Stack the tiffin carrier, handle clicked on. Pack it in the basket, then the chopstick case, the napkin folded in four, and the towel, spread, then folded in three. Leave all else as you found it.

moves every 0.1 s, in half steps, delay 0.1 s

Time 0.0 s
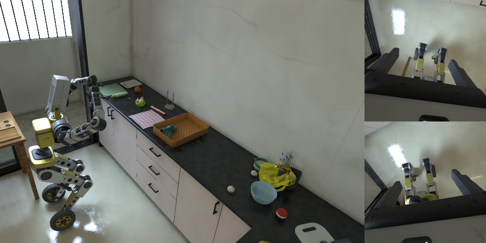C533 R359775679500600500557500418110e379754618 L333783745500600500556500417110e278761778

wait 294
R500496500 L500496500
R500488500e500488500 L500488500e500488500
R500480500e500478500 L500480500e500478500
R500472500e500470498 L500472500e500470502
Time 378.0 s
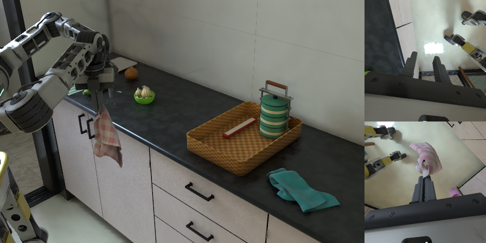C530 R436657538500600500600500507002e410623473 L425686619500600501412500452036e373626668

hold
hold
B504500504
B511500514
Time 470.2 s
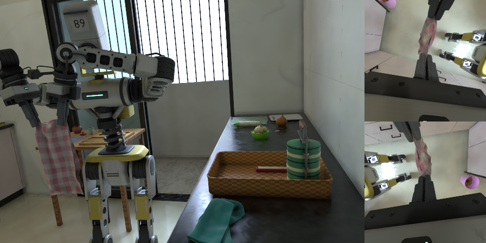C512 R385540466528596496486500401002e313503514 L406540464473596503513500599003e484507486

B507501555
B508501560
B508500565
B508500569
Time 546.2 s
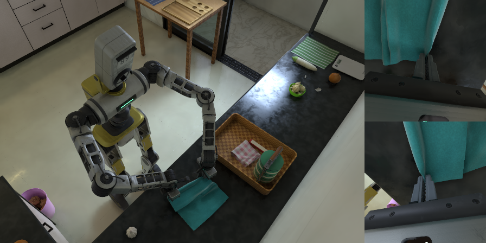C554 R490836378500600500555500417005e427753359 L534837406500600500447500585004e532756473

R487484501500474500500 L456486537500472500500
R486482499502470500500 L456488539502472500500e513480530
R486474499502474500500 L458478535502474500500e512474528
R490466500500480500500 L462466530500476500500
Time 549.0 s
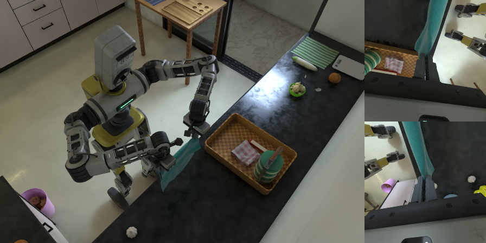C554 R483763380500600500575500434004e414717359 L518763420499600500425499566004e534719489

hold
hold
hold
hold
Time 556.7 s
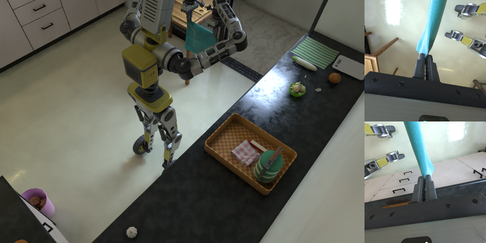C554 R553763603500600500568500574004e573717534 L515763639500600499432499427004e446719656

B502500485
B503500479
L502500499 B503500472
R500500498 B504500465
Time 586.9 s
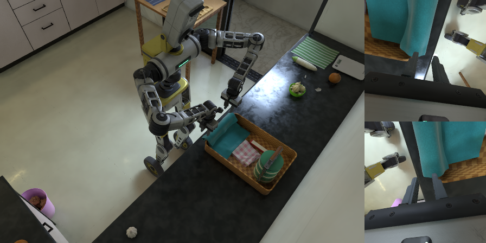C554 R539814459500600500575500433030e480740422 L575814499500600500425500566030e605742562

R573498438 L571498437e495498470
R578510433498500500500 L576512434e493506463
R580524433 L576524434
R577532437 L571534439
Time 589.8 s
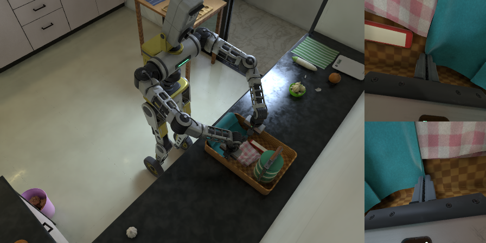C554 R567839435495600505574507434002e503759436 L603839473494600505426492566003e595760537

hold
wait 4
R502504499 L502508500498500500500e503494503
R505492497497500497500 L504494501495500495500
R508476492492500492500 L505480497494500492500
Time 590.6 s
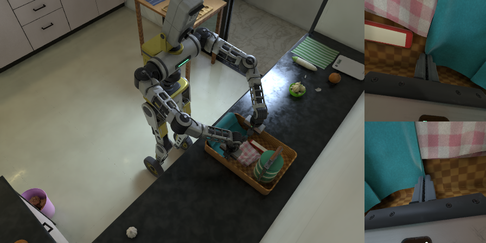C554 R567839435495600505574507434002e503760436 L604839473494600505426493566002e595759537

R514464487492500492500e495470488 L510468492494500492500
R516462483494500492500e503472495 L512464486495500495500
R521468480495500495500 L519466482497500497500
R524470477 L526470478
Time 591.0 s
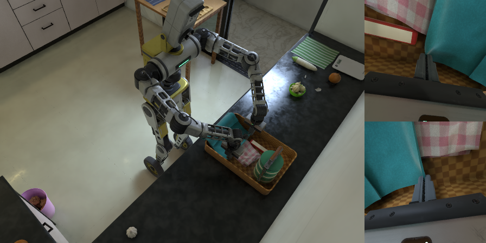C554 R570833432500600500575500433002e502755434 L605833472499600500425499567002e597755539

R527468476499500498500 L527470476
R524468477 L522468477
R516468483 L516466483
R511468490 L511466490500500498500
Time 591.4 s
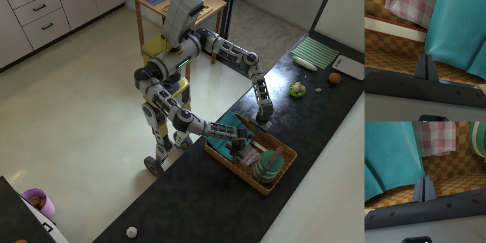C554 R575826427502600499575498433002e505753437 L611826467499600500425500567002e595753535

R505466495500500502500 L505468495
R500468498501500502500 L501470496
R500482498 L500480498
R500494498
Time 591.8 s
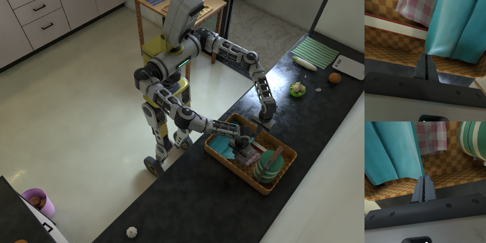C554 R577818426501600499575499433002e506749437 L612818465500600500425500567002e594749534

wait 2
R500500500500500500500
hold
R505496497499500498500 L505496497498500500500
R511486490495500495500 L511486490497500497500
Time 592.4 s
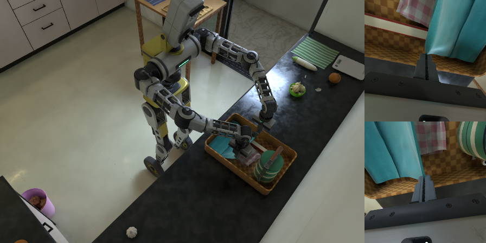C554 R577818426501600500575499433002e506749438 L612818465500600500425500567002e594749534

R508480492495500495500 L508480494
R495482505497500497500 L495482505499500498500
R479488520500500500500 L479488520e518478527
R465494533503500503500 L465494533501500502500
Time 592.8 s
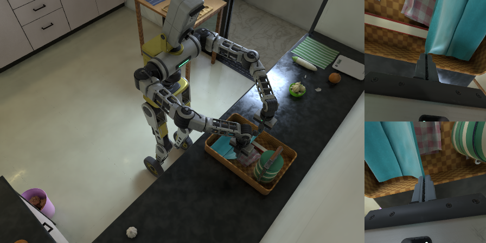C554 R577814426503600497575495433002e503746435 L612814465502600498425503567002e596746537

R456500539505500505500 L457498539
R455506540505500505500e467488475 L455506540501500502500
R456510539 L456512539
R457516539501500502500 L456516539501500502500
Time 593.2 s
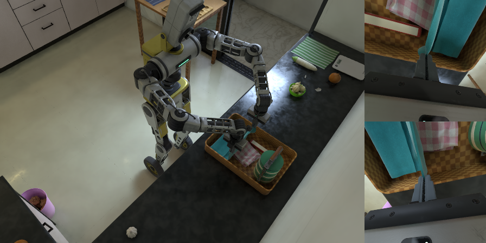C554 R569814433501600500575499433002e498744431 L604814472501600499425501566002e600744544

R458522535 L458520535
R463524532 L463524532
R469526527 L469528527
R473528524e489504493 L473528524e503502511
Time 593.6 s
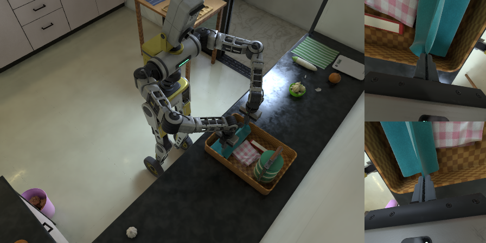C554 R560818441500600500574500433002e492745427 L595819480500600499425500566002e602745550

R476528521 L476528521
R479528520 L479528520
R484522515 L484522515
R492510506 L492510506
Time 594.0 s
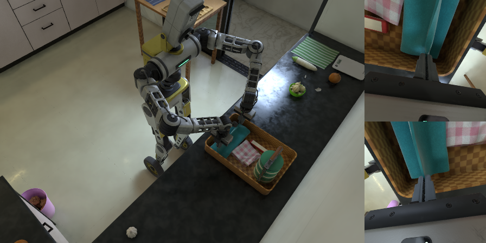C554 R555825446500600500575500433002e489746426 L590825485500600499425500566002e603747553

L498502501
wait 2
R500500500
R495508503 L497508503
R487520509 L489520510500502498500
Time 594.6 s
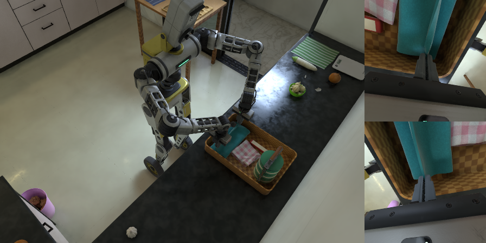C554 R554826446500600500574501433002e489747425 L589826486500600500425500566002e603747553

R485528513 L486528513
R485530513 L487528511
R487530511 L489528510
R490526508498502500500 L492526508502502500500
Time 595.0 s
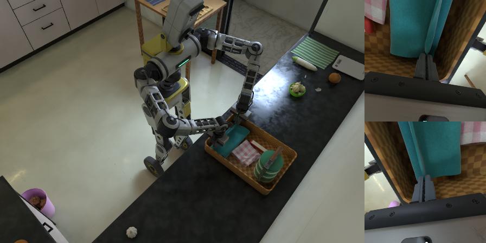C554 R551831449500600500574501433002e488749425 L586831488500600500426500567002e603750553

R492520506 L495520505
hold
hold
hold
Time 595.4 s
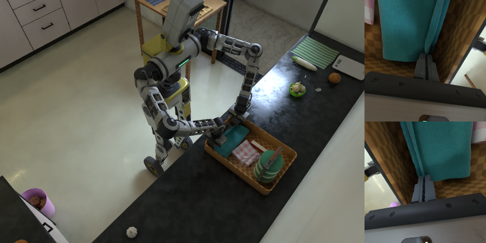C554 R549835450500600500574500433002e488752425 L585835489500600501426500568002e603752553

R500500500500500500522 L500500500500500500522
hold
hold
hold
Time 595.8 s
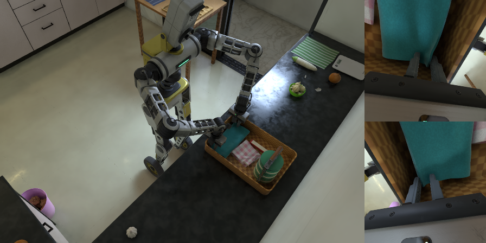C554 R549835450500600500574500433024e488752425 L585835489500600501426500568024e603752553

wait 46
R500496502 L498496501
R495490505 L495490505
R495478505 L495478505
R498466501e493474494 L498466501
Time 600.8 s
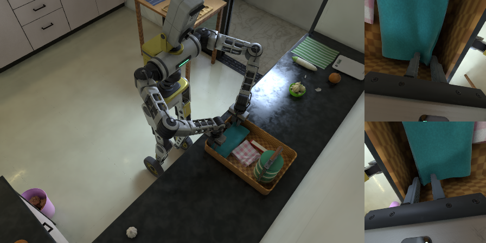C554 R548833451500600500574500433024e487750425 L584833490500600501426500568024e603751554

R501456496 L502456499e503474505
R506448491 L507450498e503466505
R511438488502498499500 L512438493498498500500
R513430482 L518430492
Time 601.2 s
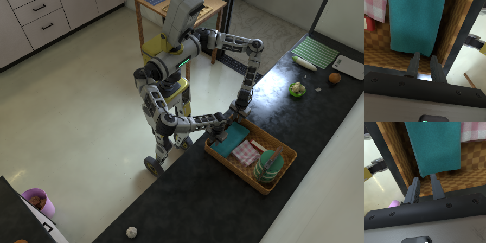C554 R549824450500600500574500433024e486744424 L585824490500600500426500568024e604746555

R515428481 L519426488
R510442484 L514442493
R507462489 L509464496500498500500
L505484497
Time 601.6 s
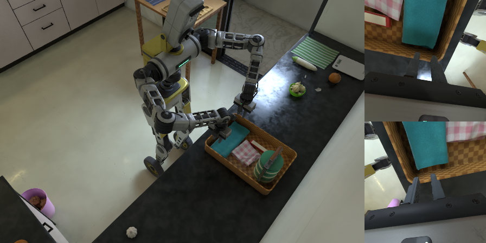C554 R552810446500600501575500433024e484739424 L589810488500600500426500567024e604740557

hold
hold
hold
R500500500
R498498500500500500540 L501498502500500500540
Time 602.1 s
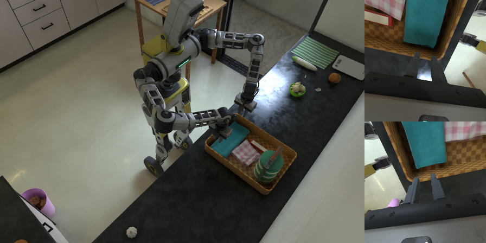C554 R552809446500600501574500433024e484738424 L589809488500600500425500566024e604739557

R485486494500508500540 L505486514500492500540
R470472487500518500540 L508472527500482500540
R453454480500530500500 L512454542500472500517e505472547
R439442473500538500500 L518442554500464500500e504468559
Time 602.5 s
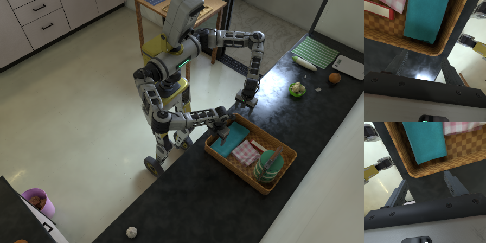C554 R547805444500600501568500427079e481737422 L590804492500600500419500559080e605738560

R429434470500544500500 L520434562500460500500e501468570
R425430469500546502500 L521430567502456500500
R426428467500546502500 L522428569502454500500
R426430467500546500500 L523430567500456502500
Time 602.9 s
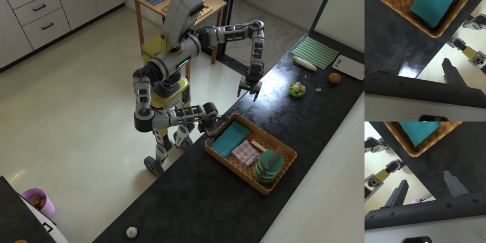C554 R532790437501600500540500408079e464730420 L595790506501600500405501531080e605731575

R431436471500544500500 L520436562500460500500
R438442475500538502500e436482509 L517442556502464500500
R453456480500528502500 L513456540502474500500
R468470486501520502500 L510472527502482500500
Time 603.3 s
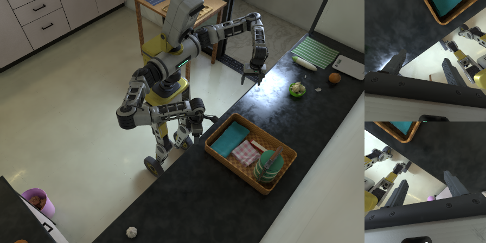C554 R518776431501600499510499401079e447726421 L599776519500600500400500503080e603728589

R483486492 L505486514502490500500
hold
hold
hold
hold
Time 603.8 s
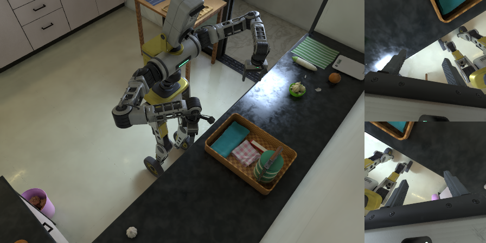C554 R515774430500600500504500400079e443726421 L600773521500600500400500496080e602728592

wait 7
R500500500500502500500
hold
hold
hold
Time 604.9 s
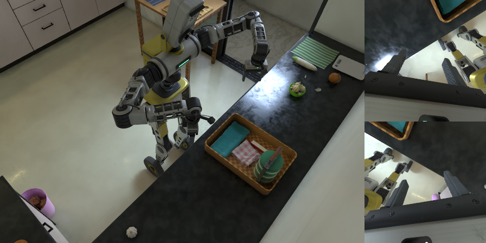C554 R515774430500600500504500400079e443726421 L600774521500600500400500497080e602728592

done
